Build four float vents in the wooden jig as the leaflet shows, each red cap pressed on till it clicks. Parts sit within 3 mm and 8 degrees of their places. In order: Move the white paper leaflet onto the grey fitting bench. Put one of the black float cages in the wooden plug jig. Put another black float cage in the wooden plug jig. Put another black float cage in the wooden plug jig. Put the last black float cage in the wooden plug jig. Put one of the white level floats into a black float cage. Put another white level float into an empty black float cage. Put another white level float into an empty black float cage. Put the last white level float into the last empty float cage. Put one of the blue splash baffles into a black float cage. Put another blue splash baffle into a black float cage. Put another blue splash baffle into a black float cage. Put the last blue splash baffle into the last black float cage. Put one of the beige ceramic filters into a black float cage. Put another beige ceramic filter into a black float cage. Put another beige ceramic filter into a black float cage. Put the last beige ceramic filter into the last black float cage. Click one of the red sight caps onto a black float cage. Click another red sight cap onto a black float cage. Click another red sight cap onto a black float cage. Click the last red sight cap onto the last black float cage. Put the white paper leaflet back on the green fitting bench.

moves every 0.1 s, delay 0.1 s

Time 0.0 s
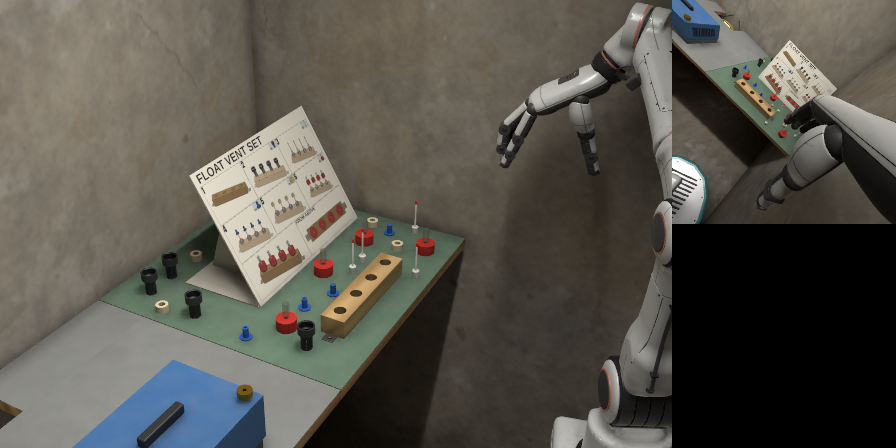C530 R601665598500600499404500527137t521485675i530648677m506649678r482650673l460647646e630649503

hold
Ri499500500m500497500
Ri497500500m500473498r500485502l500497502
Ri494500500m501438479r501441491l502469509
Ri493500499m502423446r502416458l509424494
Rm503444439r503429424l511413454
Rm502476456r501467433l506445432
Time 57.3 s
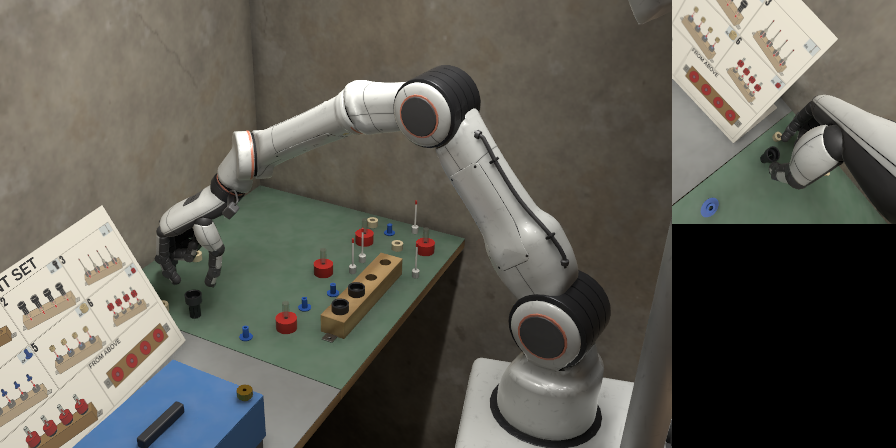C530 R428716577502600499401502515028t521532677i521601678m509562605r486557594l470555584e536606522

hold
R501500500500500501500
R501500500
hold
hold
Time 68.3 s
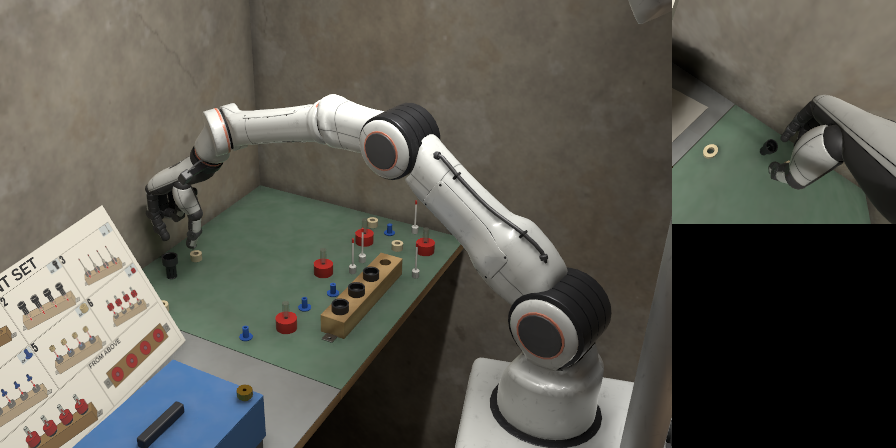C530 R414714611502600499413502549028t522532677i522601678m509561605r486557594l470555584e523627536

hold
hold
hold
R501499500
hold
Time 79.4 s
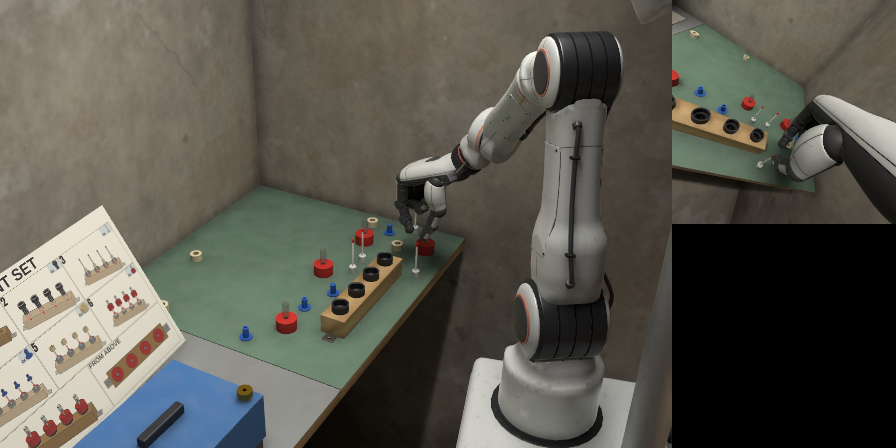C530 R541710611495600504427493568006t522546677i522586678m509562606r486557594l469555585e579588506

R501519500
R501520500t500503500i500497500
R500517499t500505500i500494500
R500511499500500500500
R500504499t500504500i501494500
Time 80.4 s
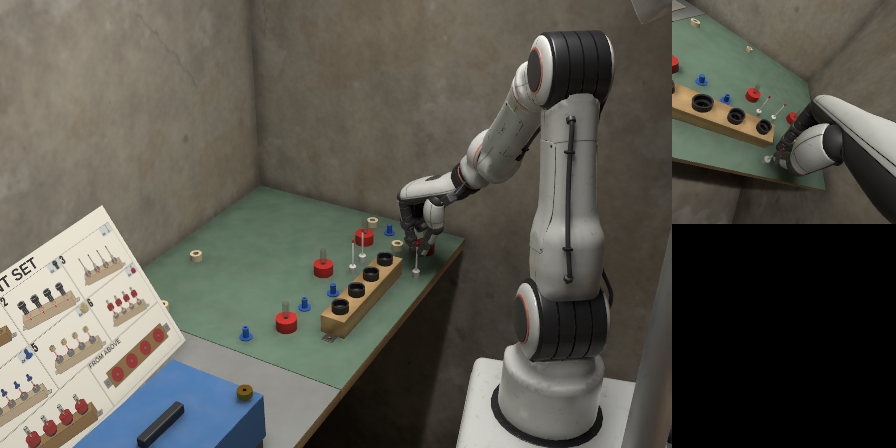C530 R541719611495600504427493568000t521554677i523576679m509562606r486557594l469555585e579589512

Rt501509497i501490496m500499495r500500496l501501496
Rt502511496i502490496r500500496
R499498499m500500495r500500496l501501496
R499489498500498500500m500500495r500500496l501501496
R497478496500496500500r500500496
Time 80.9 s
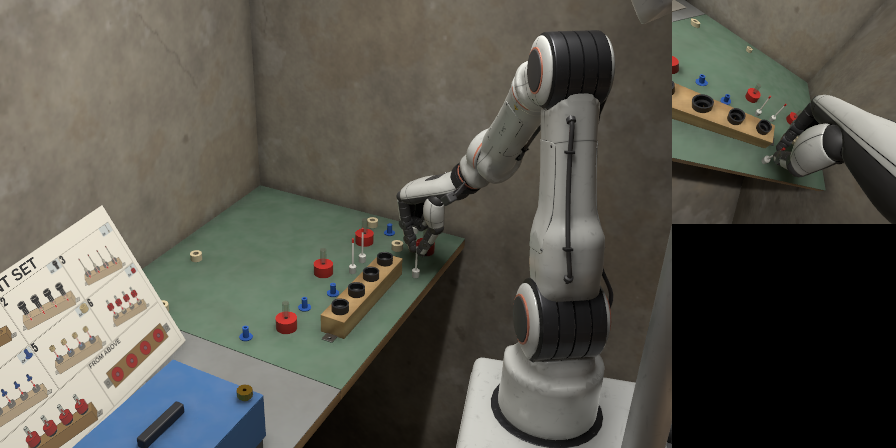C530 R541718611494600504426493567000t522555676i524575678m509561599r486557588l470557579e579589511

R490468488500492500500m500500496r500501496l500501497
R481466478500487500500m500500496r500501496l500501497
R474472471500484500500
R471479468499482500500i501490497m500500496r499501496l500501497
R471486468499481500500
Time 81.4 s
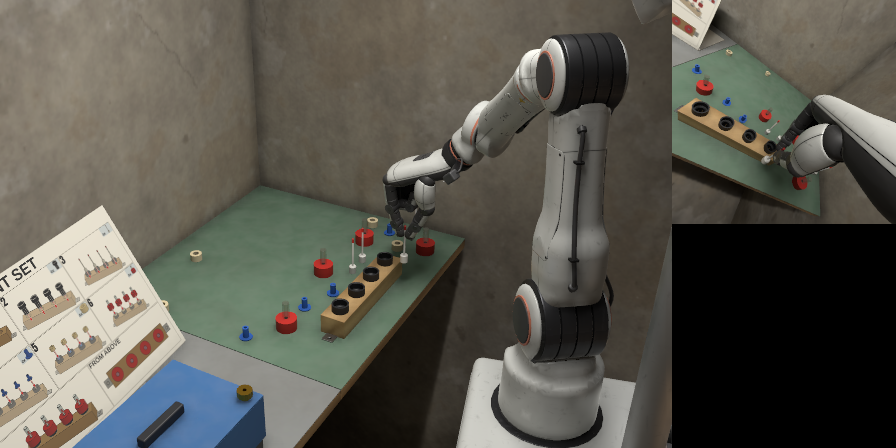C530 R530703599494600504412493548000t522555676i524575678m509561593r486558583l470558575e579586499

R471490469499481500500m500501497l500501497
R472493469498482501500m500502498r500502498
R471494468498481501500
R470495467499481501500
R468497466499482501500
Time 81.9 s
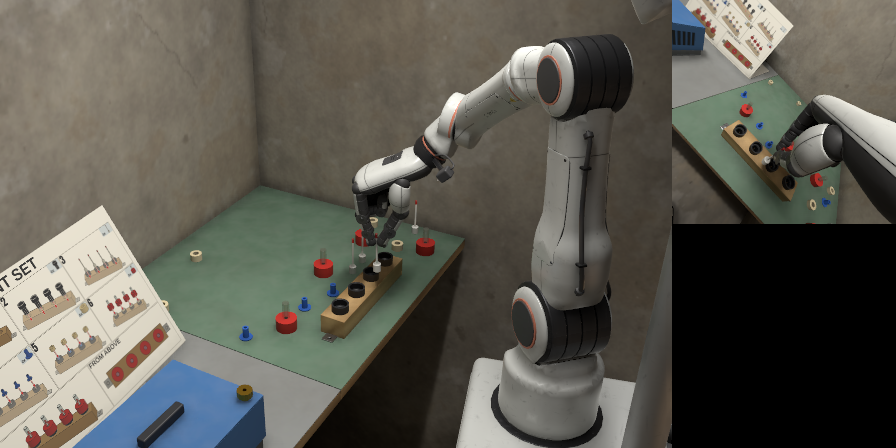C530 R517699584494600501402494518000t522555676i523575678m509563590r486560580l469559572e579586496

R467500464499483501500
R467503464498484501500
R476508473498489501500
R486511484499494501500
R494508493
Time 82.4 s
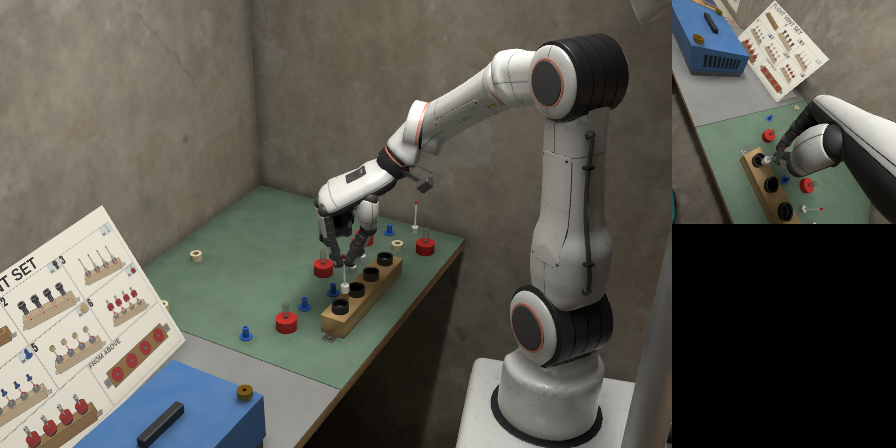C530 R501701567494600499401494492000t522555676i523575678m509563590r486560580l469559572e576586497

hold
hold
hold
R500500499
hold
hold
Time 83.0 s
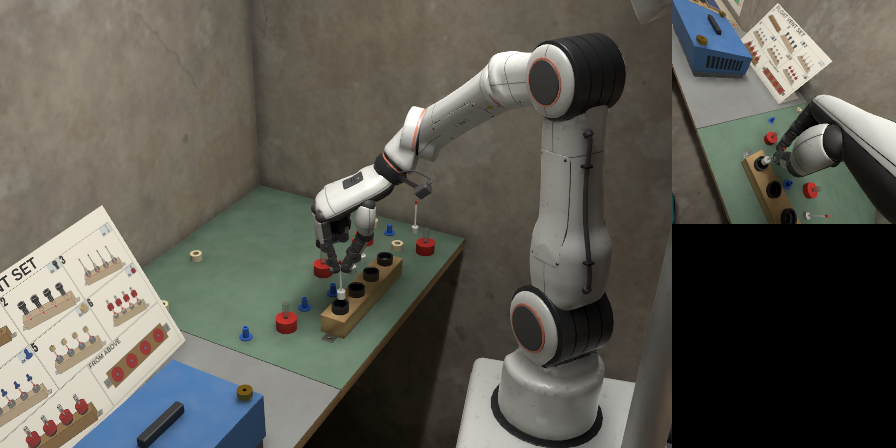C530 R500702567493600498401493491000t522555676i523575678m509563590r486560580l469559572e576586497

hold
R500501500500500501500
R501502500501500503500
R502504499501500504500
R501505499
R500505499
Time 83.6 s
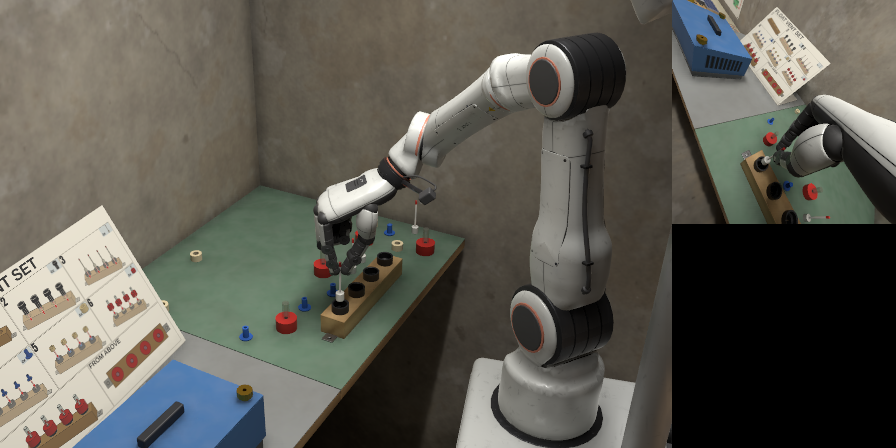C530 R500704567489599499401489491000t522555676i523575678m509563590r486560580l469559572e576586498

R500505500
R501505500
R501505500
R500505499
R500505499
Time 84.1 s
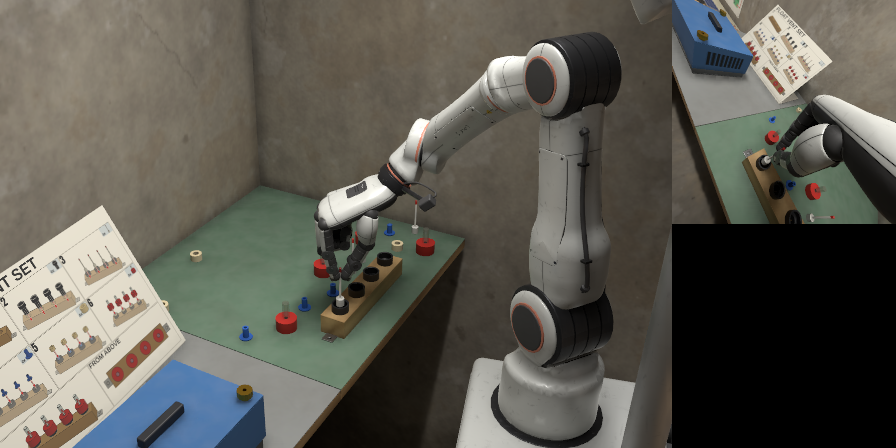C530 R500707567489599499401489491000t522555676i523575678m509563590r486560580l469559572e575587499

R500505500
R500505500
R500505500
R500505500
R501505500
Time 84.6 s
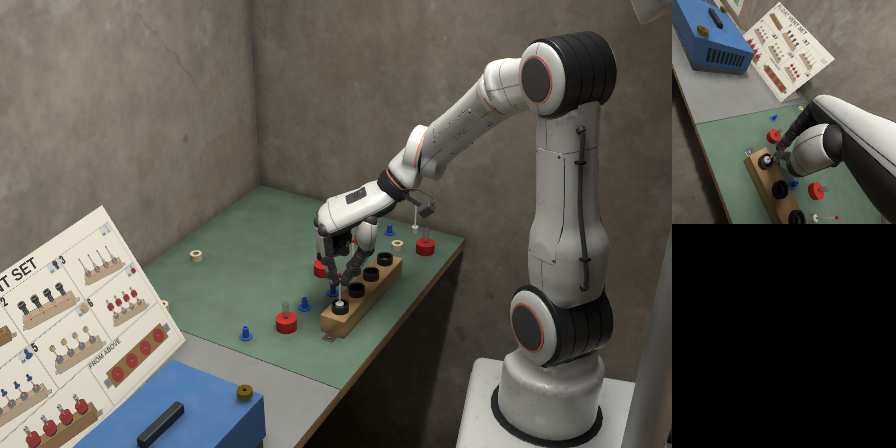C530 R500710567489599499401489491000t522555676i523575678m509563590r486560580l469559572e574587501

R501505499
R500505499
R500505499
R500505500
R500505500
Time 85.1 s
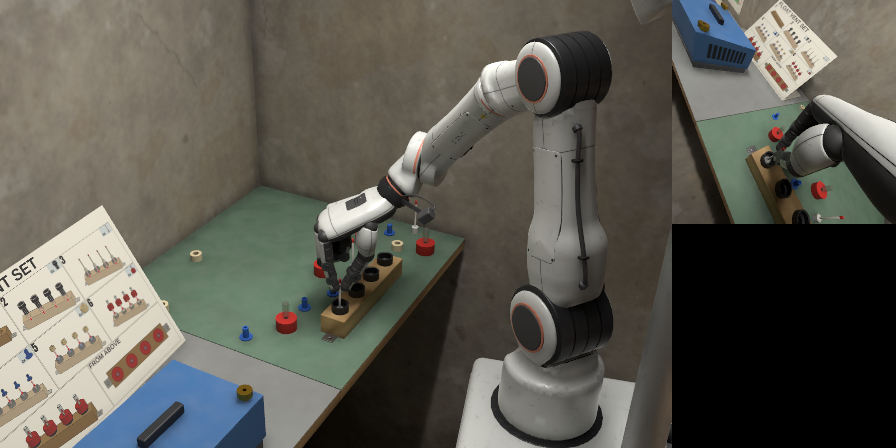C530 R500713567489599499401489491000t522555676i523575678m509563590r486560580l469559572e574587503

R500505500
R501505499
R501505499
R500505500
R500505500t501505499i501495499
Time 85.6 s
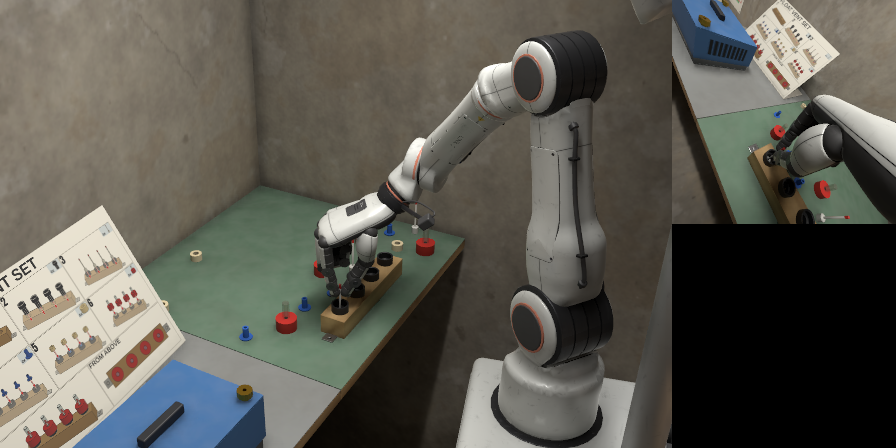C530 R500716567489599499401489491000t522555676i523575678m509563590r486560580l469559572e573588505

R500505499t500501500i500499500
R501503499t500499500i500501500
Rt500499499i500502499
R500500500t500498499i500502499
Rt500497500i499503500
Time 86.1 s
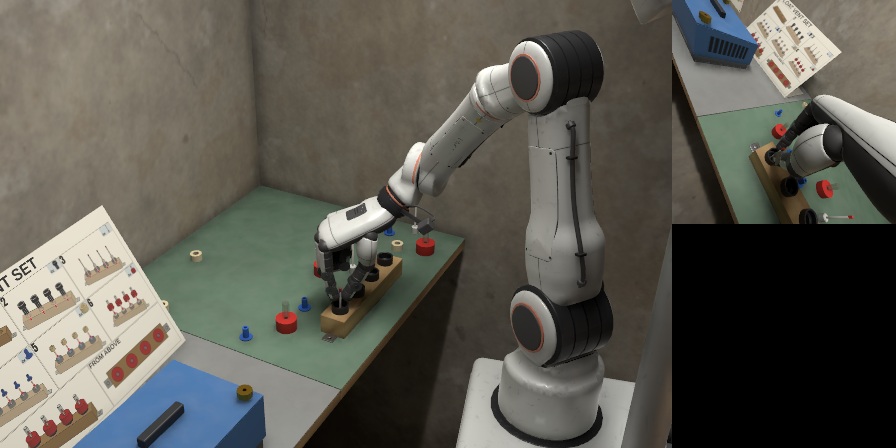C530 R500718567489599499401489491000t521552676i523577678m509563590r486560580l469559572e572588506

Rt500492501i498511500m500500503r500500504l501498505
Ri499509500m500498510r500498505l500498505
Rt500497500m500500507r500496506l501497508
Rm500500504r500498507l501498506
R501494499m500500503l500500504
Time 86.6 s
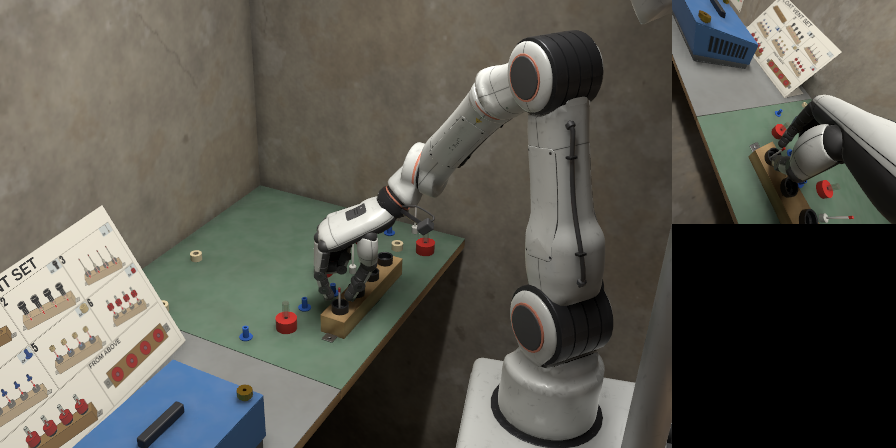C530 R500718567489599499401489491007t521546676i522586678m509563598r486557587l470556580e572588506

R501484499m500500503r500500506l500500502
R501477503m500500503r500500503l500500503
R501476508m500500503r500500503l501500502
R503480520499502499500m500500503l501500502
R505486535499505499500m500500503
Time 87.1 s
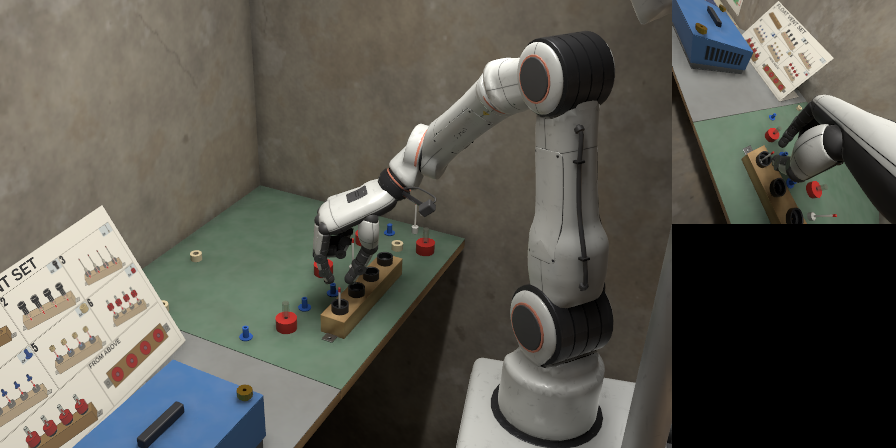C530 R501708569489599499401489492007t521546676i522586678m509562602r486557593l469556584e574587502

R506491546499507499500m500500503
R506495550500508498500
R506497551500508498500
R507498550500508499500
R507500550501508499500
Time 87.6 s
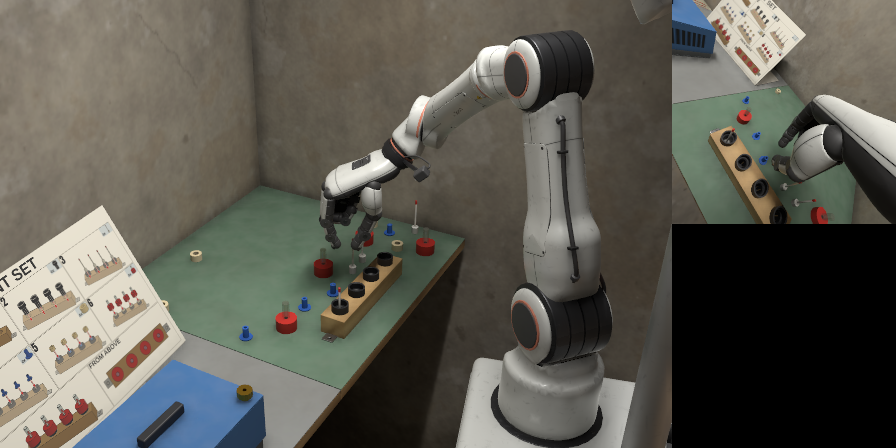C530 R505705598492600498401492507007t521546676i522586678m509562605r486557593l470556584e571591517

R506502548502507499500
R505506538502505499500
R503511523501503499500
R502510511
R501505503
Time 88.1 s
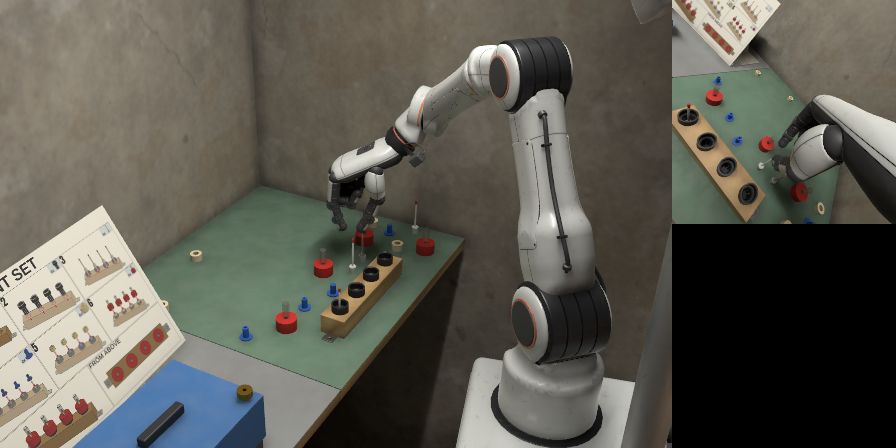C530 R507708615493600499401494514007t521546676i522586678m509562605r486557593l470556584e570596528

hold
R500499498
hold
hold
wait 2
R500506499
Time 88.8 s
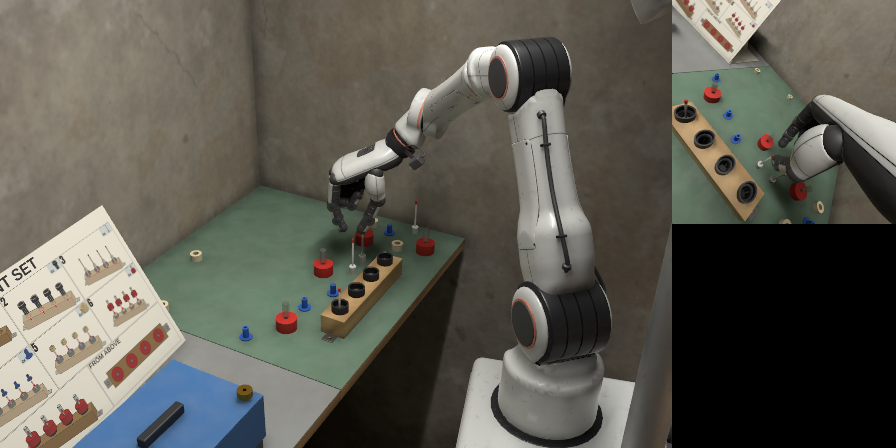C530 R507709616493600500401493514007t521546676i522586678m509562605r486557593l470556584e569597529

R500514499
R501520499
R501519500501501501500t500501500i500498500
R500516499t500504500i500495500
R500510499500500500500
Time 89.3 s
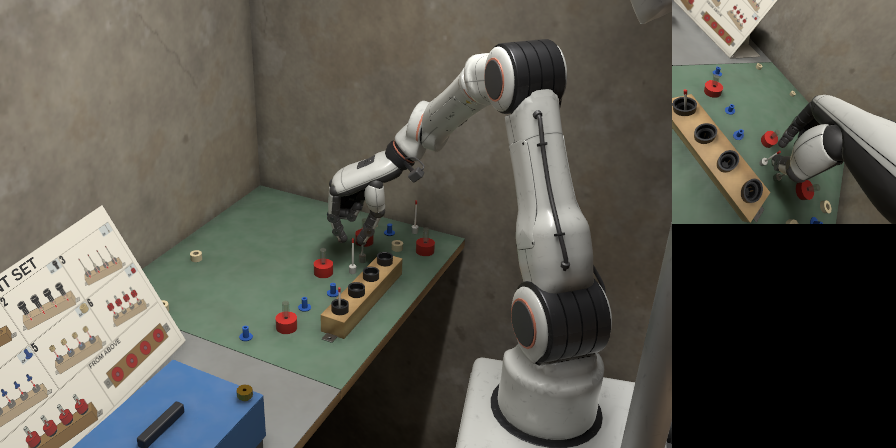C530 R507718616493600500401493515006t521547676i522585678m509562605r486557593l470556584e569599533

R500504499i500495500
Rt500503500i501495500
Rt500503500i501495500
Rt500503500i501495500
Rt500503500i500495500
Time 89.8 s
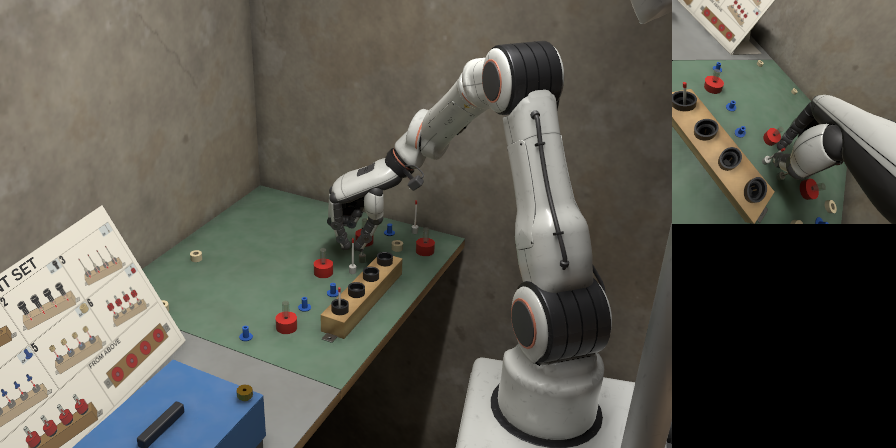C530 R507720616493600500401493515000t521552676i523578678m509562605r486557593l470556584e568600534

Rt500503500
Rt500501500i500497499
Rt500505498i501494497m500500498r500500498l500500499
R501498499t501509497i502491496m500499495r500500496l501500496
R501490499t501510497r500500496
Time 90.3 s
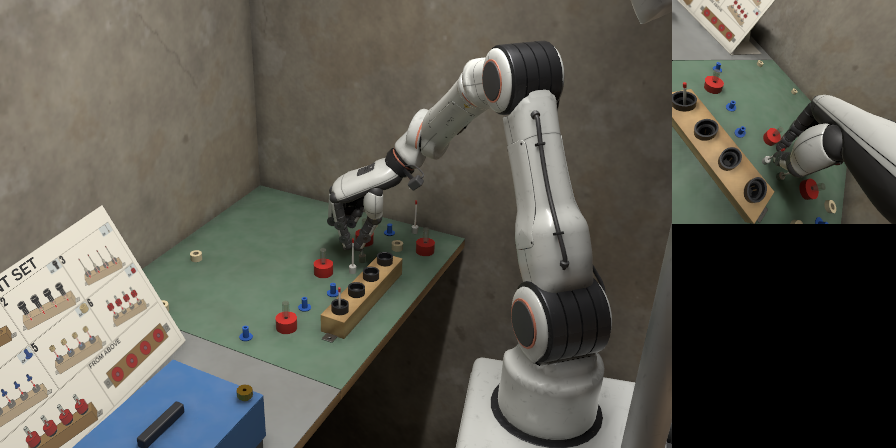C530 R507720616493600500401493515000t521553676i523574678m509562604r486557593l470556584e568599534

R500481497m500500495r500500496l501501496
R500470490m500500495r500500496l501501496
R501464481i501491497r500500496
R502466471m500500496r500501496l500501497
R502473462m500500496r499501496l500501497
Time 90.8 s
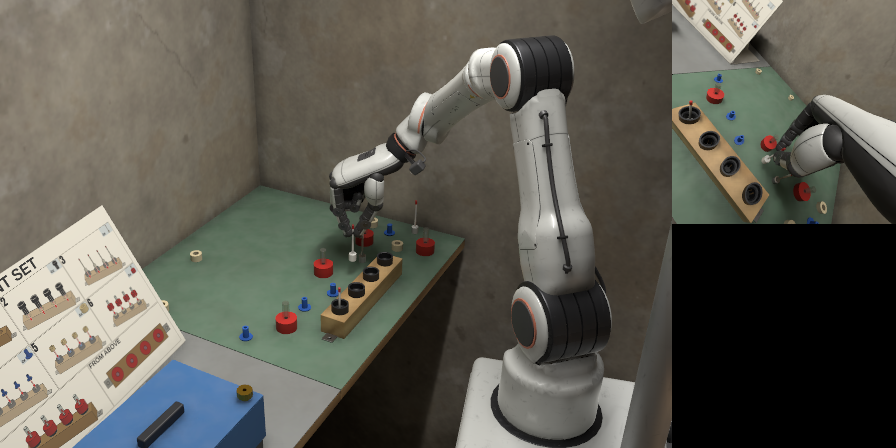C530 R507706611493600501401493515000t521554676i524575678m509561596r486557586l470557577e571593521

R501481455
R501487452m500500496r499501496l500501497
R502495454
R502501459m500501497r500502498l500501498
R501508471
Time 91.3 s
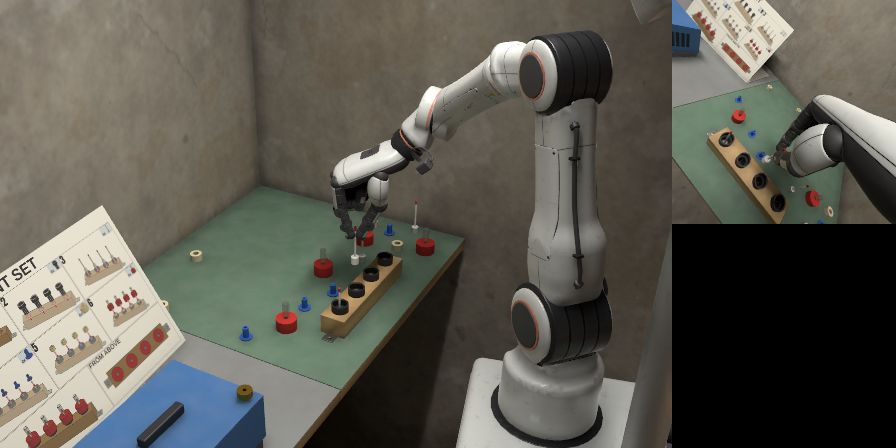C530 R508699590493600501401493515000t521554676i523574678m509562591r486558581l469559573e576587503

R501511485m500502498r500502499
R500509495
R500503499
hold
hold
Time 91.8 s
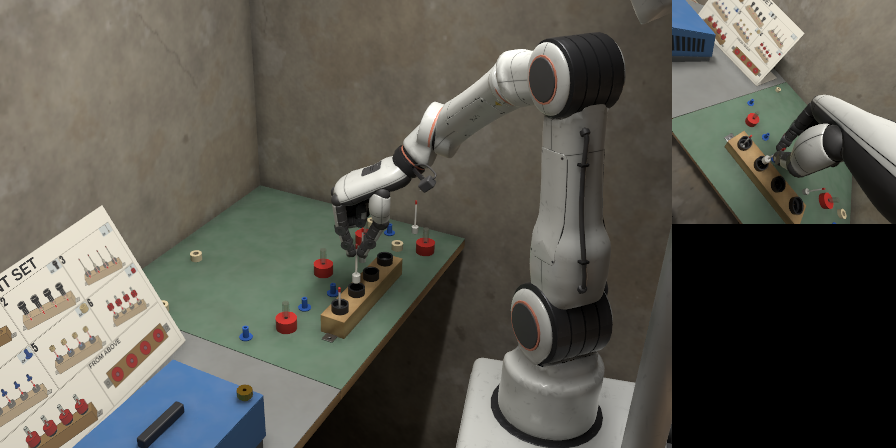C530 R508702581493600500401493515000t521554676i523574678m509564589r486560580l469559572e577586499

hold
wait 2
R500501499
R501503499502500500500
R501504499
R500504498
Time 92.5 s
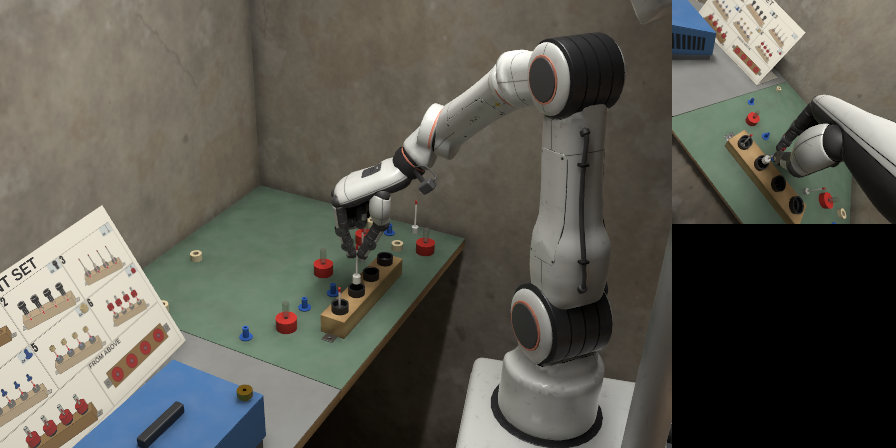C530 R508704581493600502401493515000t521554676i523574678m509564589r486560580l469559572e577586499

R500505499
R501506500
R501505500
R500505499
R500505499
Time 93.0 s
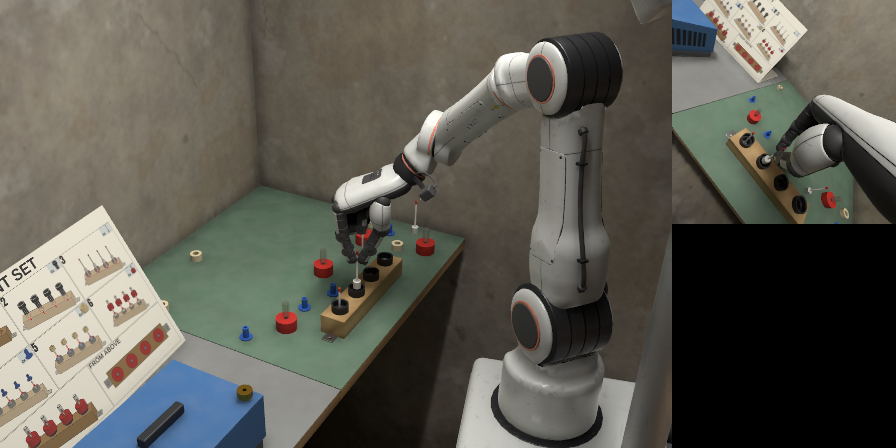C530 R509707581493600502401493515000t521554676i523574678m509564589r486560580l469559572e576587500

R500505500
R500505500
R500505500
R500505499
R501505499
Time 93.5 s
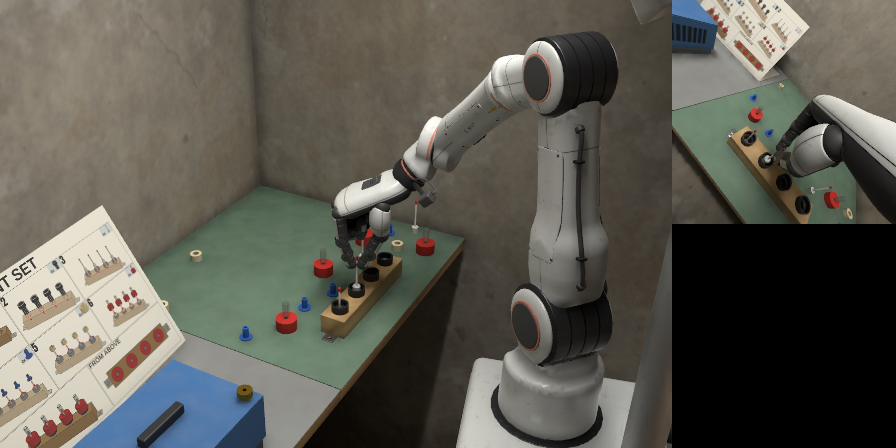C530 R508710581493600502401493515000t521554676i523574678m509564589r486560580l469559572e576587502

R501505500
R500505500
R500505499
R500505499
R500505499
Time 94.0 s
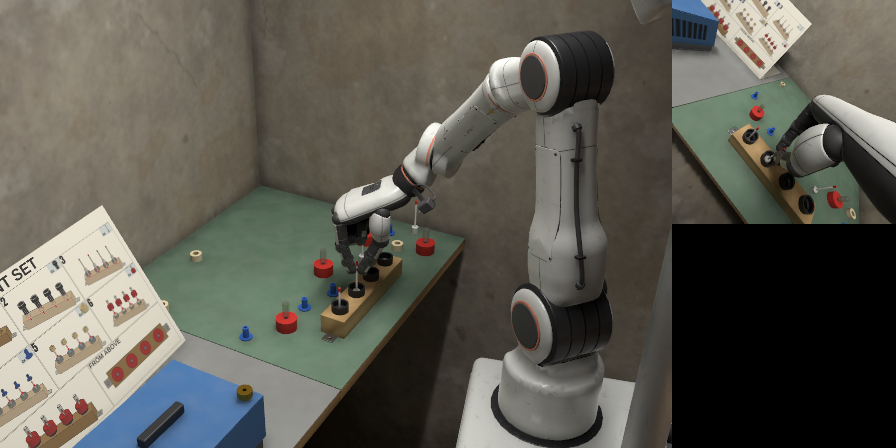C530 R509713581493600502401493515000t521554676i523574678m509564589r486560580l469559572e575587504

R500505500
R501504500
R501504500
R500505499t502509497i501492497r499501499
R500506499
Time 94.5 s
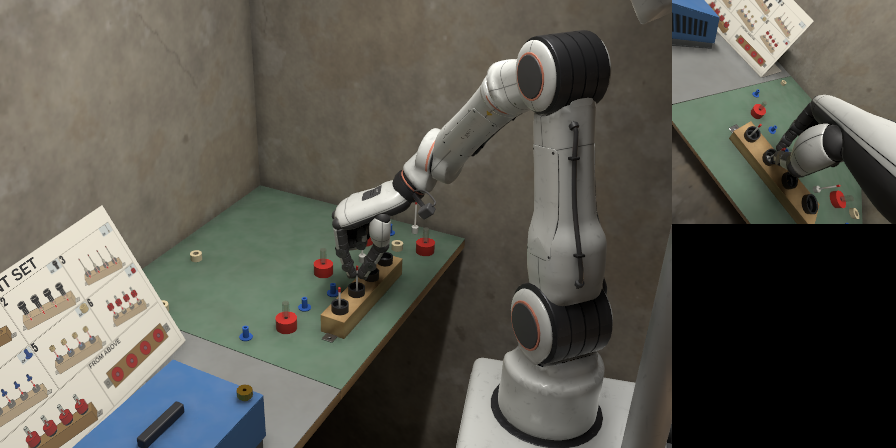C530 R509716581493600502401493515000t521554676i523574678m509564589r486560580l469559572e574588506

R500505500t501504499i501496499
R500504500501500501500t500499500i500499500r501499500
R500503500i500501500
R501502499500500500500t500498500i500501500
Rt500498500i500502500
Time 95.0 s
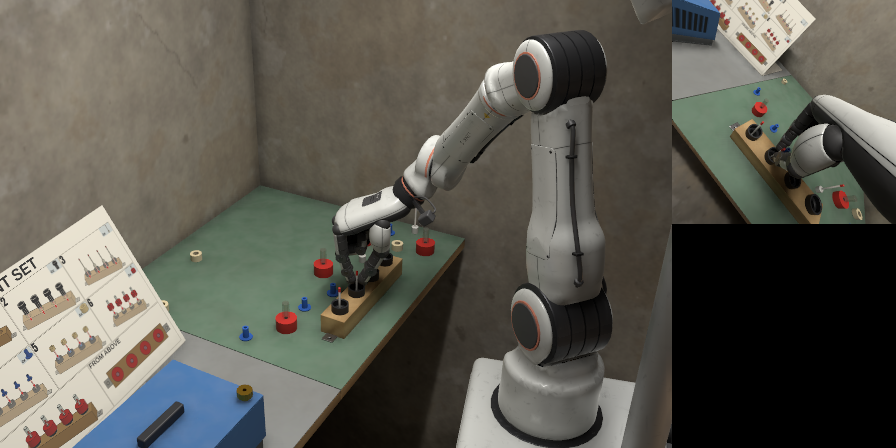C530 R509718581493600502401492515000t521553676i523576678m509564589r486560580l469559572e574588507

Rt500497500i499503500
R500499500t500493500i498509499m500499506r500499505l501498504
Rt501495500i499509500l500498504
Rt500498500m499498511r499498510l501498508
Rm499500506l501498506
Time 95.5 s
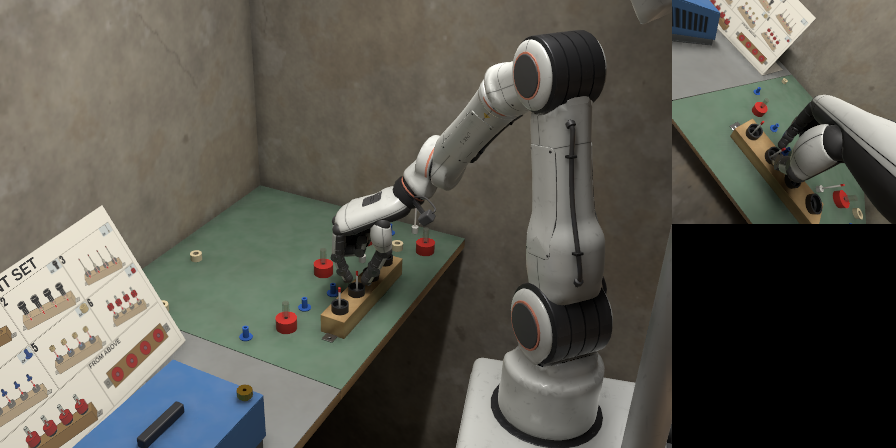C530 R509718581493600502401492515006t521546676i522584678m509563594r487559584l469557576e574588507

R500494499m499502505r500499506l500500504
R500485499m500500503r500500503l500500502
R501478501m500500503r500500503l500500503
R501476506500501500500m500500503
R502479517500504500500m500500503
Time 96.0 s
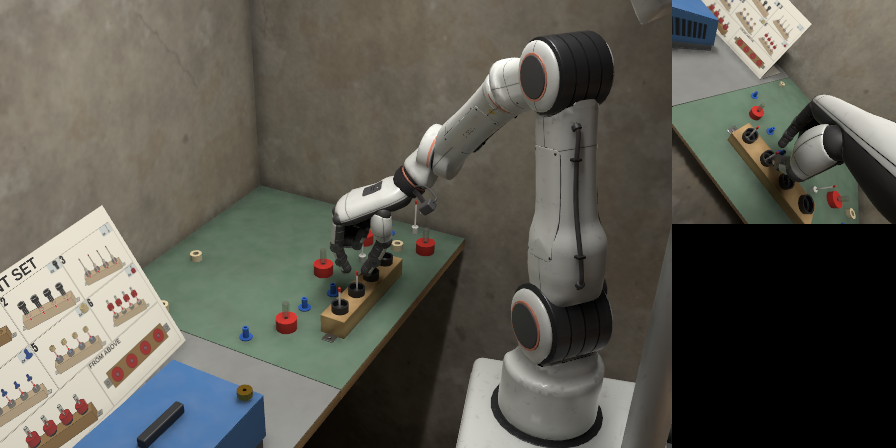C530 R509711582492600502401492515006t521547676i522586678m509563602r486557593l469556583e575587504

R503484531499507500500
R504490542499509500500
R504494548499511500500m500499501
R504496549500512500500
R505498549501513500500
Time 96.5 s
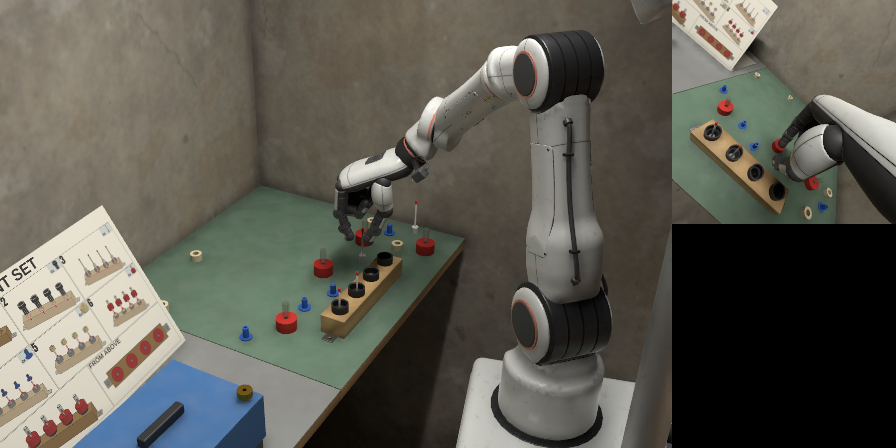C530 R511705605493600501406493533006t521547676i522586678m509562605r486557593l469556584e573590513

R504500547501512500500
R504502546501511500500
R503507536501508500500
R502511522501505500500
R501510510
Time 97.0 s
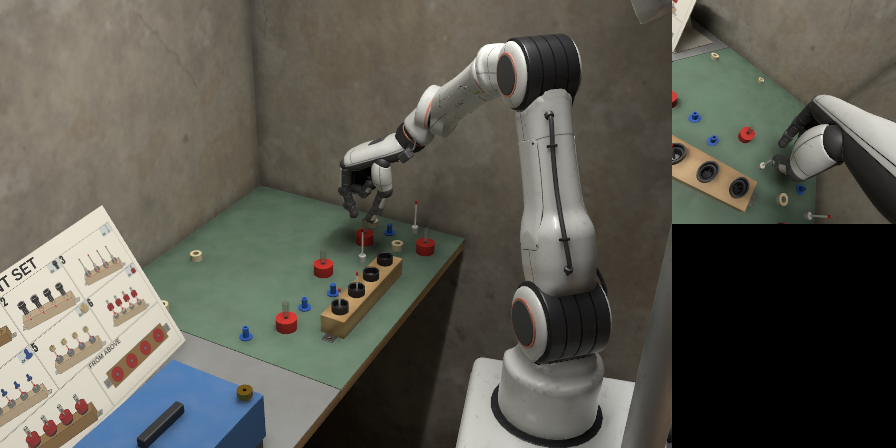C530 R513708626493600501413494548006t521547676i522586678m509562606r486557593l469556584e571595526

R501504502502501500500
R500500499
hold
hold
hold
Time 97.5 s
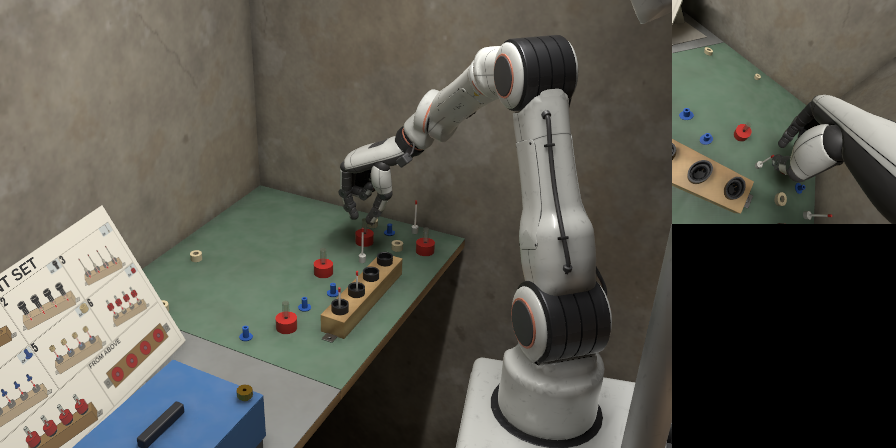C530 R513709627494600503413493549006t521547676i522586678m509562606r486557593l469556584e571595527

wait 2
R501507499
R501515499
R501520499
R500520499t500502500i500497500
R500516499t500504500i500495500
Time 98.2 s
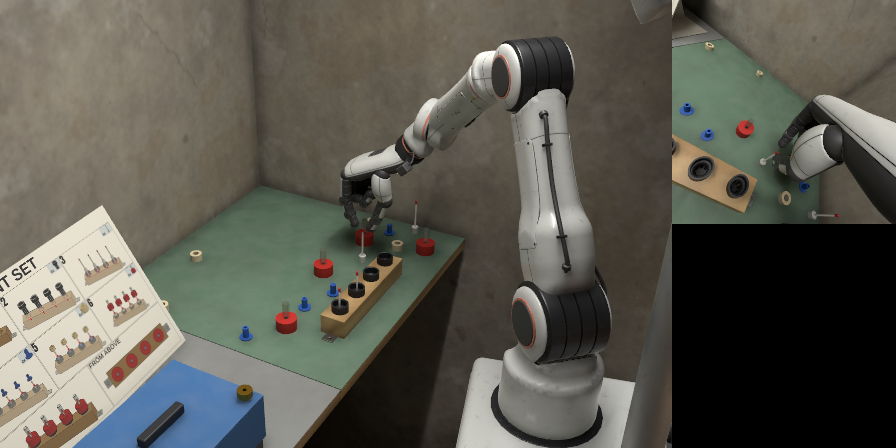C530 R513715627494600503413493549006t521547676i522586678m509562606r486557593l469556584e570597529

R500510499i500495500
Rt500503500i500495500
R501501499t500503500i500495500
Rt500503500i501494500
R500499499t500503501i501494500
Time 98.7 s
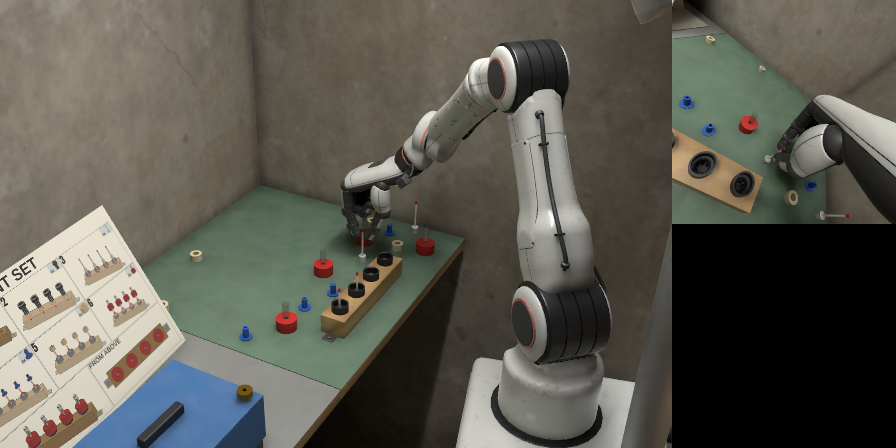C530 R513720627494600503413493549000t521552676i523579679m509562605r486557593l469556584e570598532

Rt500503501
Rt500501500i500497499
Rt501505498i501494498m500500498r500500498l501500499
Rt501509496i501491496m500499495r500500496l501501496
R500498499t502513495i501494497r500500496
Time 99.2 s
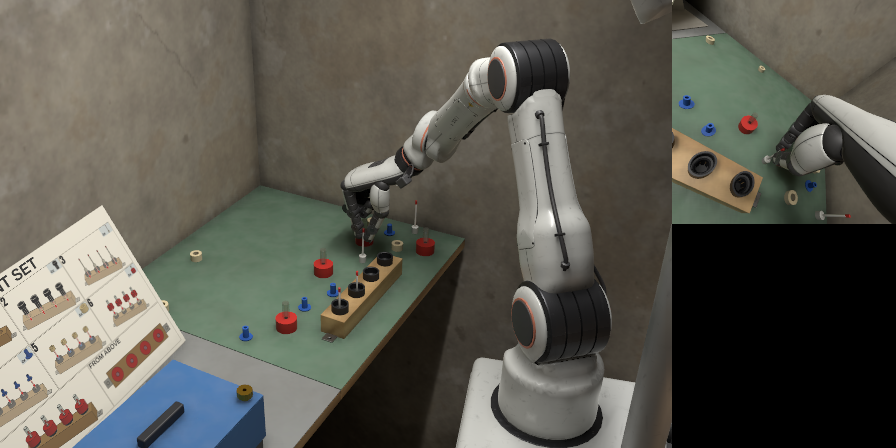C530 R513720627494600503413493549000t521552677i524572678m509562605r486557593l469556584e570598532

R500491499i501496498m500500495r500500496l501501496
R501482497t502512496m500500495r500500496l501501497
R501471492r500501496l501501497
R502465485m500500496r500501496l500501497
R503465475m500500496r500501496l500501497
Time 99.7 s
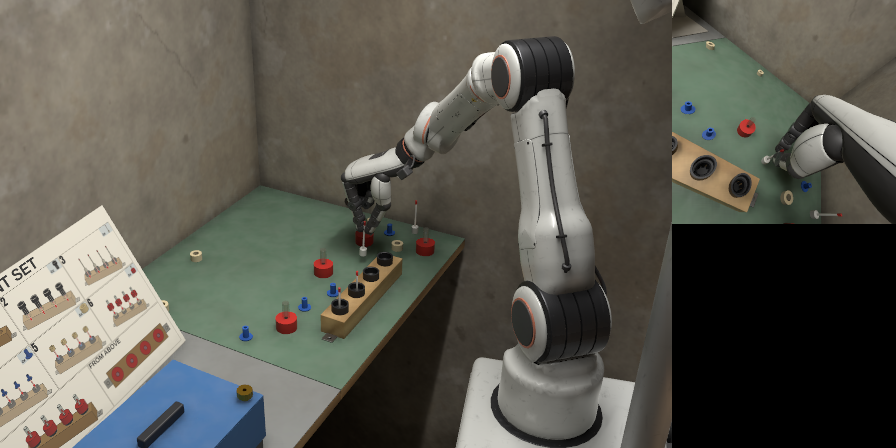C530 R513711625493600503413493549000t521551677i524571677m509561597r486558586l470558577e572594524

R504471465
R504479459m500501496r500501496l500501497
R504487457
R504494457
R504501462i500497499m500502498r499502498l500500499
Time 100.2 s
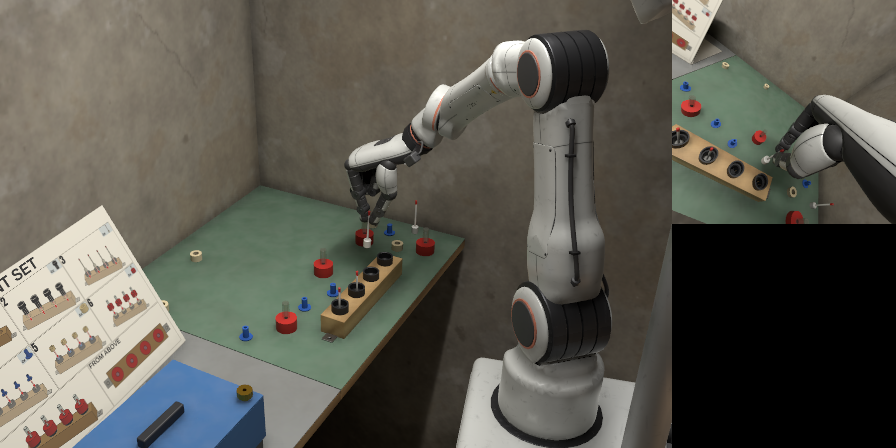C530 R515699605493600504413492549000t521551677i524570677m509562591r486559581l469559573e577587502

R502508475
R501512487
R500509495
hold
hold
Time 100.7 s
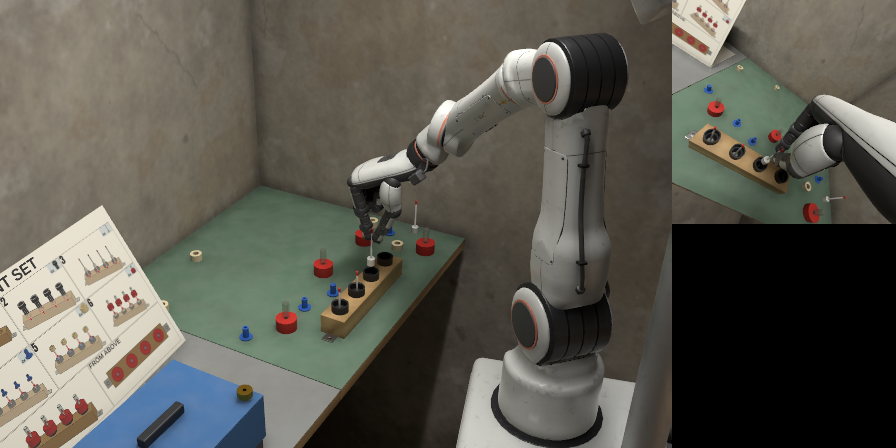C530 R516702596493600503413493549000t521552676i524571678m509564589r486560579l469559572e578586498

hold
hold
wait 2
R500501500
R500502501499500499500
R500504501499500498500
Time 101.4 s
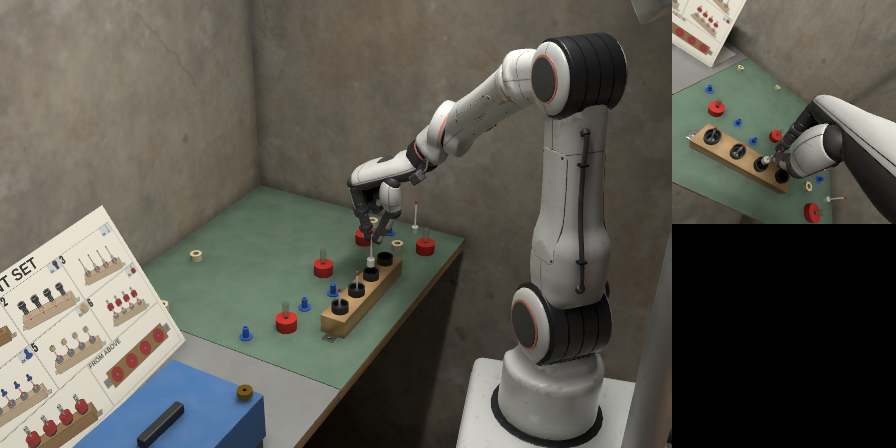C530 R516703596494600503413493549000t521552676i524571678m509564589r486560579l469559572e577586499

R500505500
R500505499
R501504499
R501504500
R500505500
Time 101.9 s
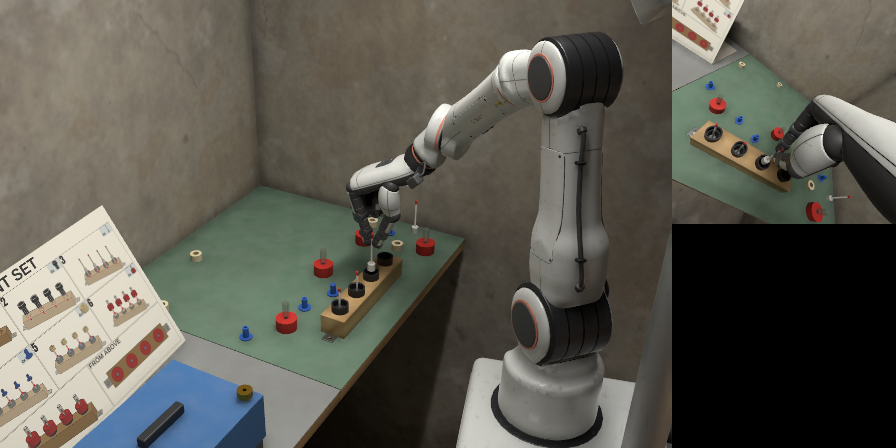C530 R516706596495600502413495549000t521552676i524571678m509564589r486560579l469559572e577587501

R500506499
R500505499
R500504500t503512497i501497499r500501500
R500505500
R500505499
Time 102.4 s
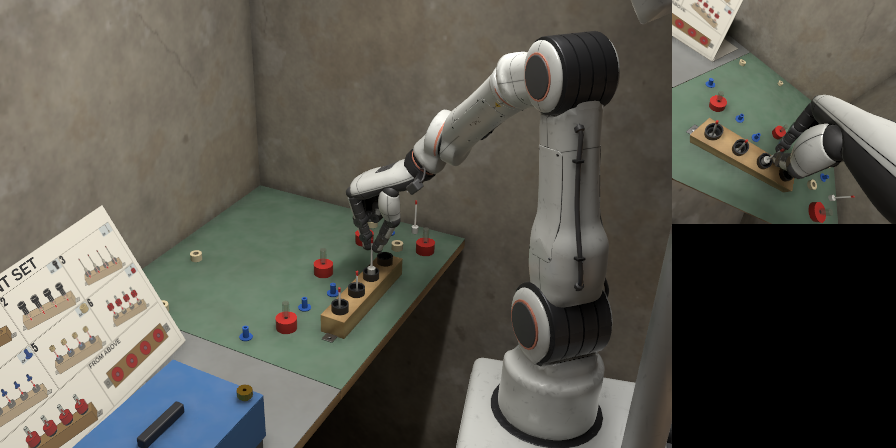C530 R516709596495600502413495549000t522552677i524571678m509564589r486561580l469559572e576587503

R500505499
R500505499
R500505499
R500505499
R500505500
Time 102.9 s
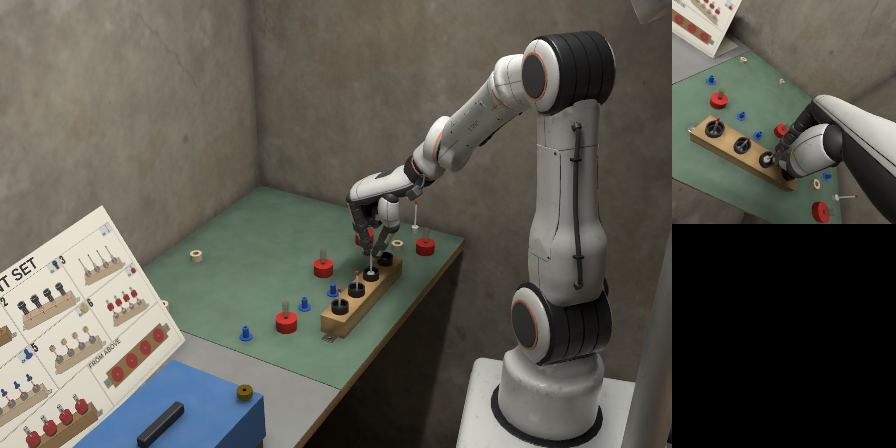C530 R516711596495600502413495549000t522552677i524571678m509564589r486561580l469559572e576587504

R500505500
R500505500
R500504499
R501505499
R501505500
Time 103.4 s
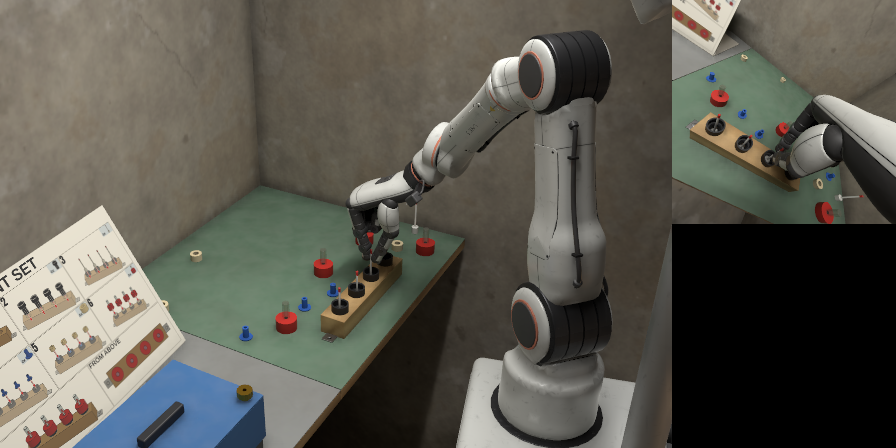C530 R516715596495600502413495549000t522552677i524571678m509564589r486561580l469559572e575588507

R500505500
R500504499t501506498i500498499
R500505499t500499500i500501500
R500504499
Rt501500500i500503501
